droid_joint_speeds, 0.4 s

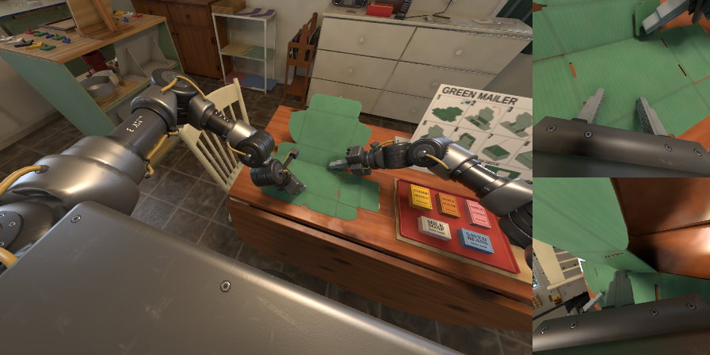R joints 72 29 -84 77 -44 14 136, 621 -69 783, 12 74 -67, 5 -67 -74, 0. L joints 85 22 -114 119 -37 -49 131, 508 44 768, 54 -38 -75, -58 -82 0, 56. Torso joints 632. Base. Head 20 55. Camera 115 25 1318, 55 20 -81, 34 -94 0

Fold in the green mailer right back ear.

[0.01, -0.01, -0.01, 0.00, -0.01, 0.00, -0.01, 1.00, 0.01, 0.01, 0.00, 0.00, 0.00, 0.01, -0.01, 0.49, 0.000, 0.000, 0.000, 0.000, 0.00, 0.00]
